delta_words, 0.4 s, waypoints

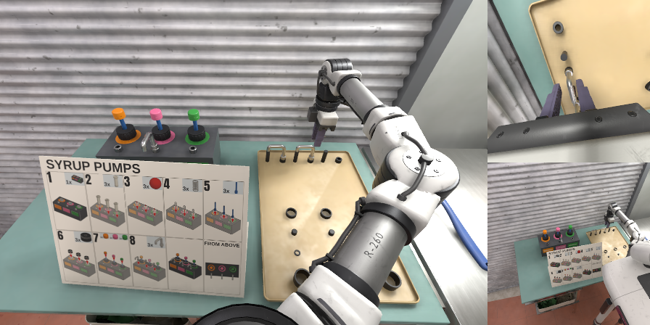R 241 464 595, -1 100 0, -1 0 -100, 28. Base. Camera 567, 0 69 72, 100 0 0

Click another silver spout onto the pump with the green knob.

R left 1 down 58 tipaway 0 B500500500
